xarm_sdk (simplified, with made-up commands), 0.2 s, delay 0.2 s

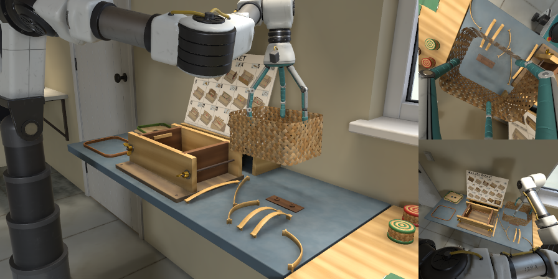R 494 -518 250, 0 -6 -100, 10 99 -6, 148, tips 0 -83 200, 68 41 200, -68 41 200. Base. Camera -350 -1050 483, 70 66 -28, 69 -73 0
arm.set_servo_cartesian([493.7, -518.2, 250.4, -176.4, 0.2, 174.5])
arm.set_gripper_position(721)
arm.move_thumb(0.0, -83.2, 199.6)
arm.move_index(67.9, 41.2, 200.3)
arm.move_middle(-67.8, 41.0, 200.4)
base.move(0.0, 0.0, 0.0)

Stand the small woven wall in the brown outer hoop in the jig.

arm.set_servo_cartesian([493.0, -517.4, 251.3, -176.4, 0.2, 174.4])
arm.set_gripper_position(850)
arm.move_thumb(0.0, -83.8, 199.8)
arm.move_index(106.5, 46.6, 187.6)
arm.move_middle(-106.2, 46.4, 187.4)
base.move(-4.1, 112.7, 0.1)
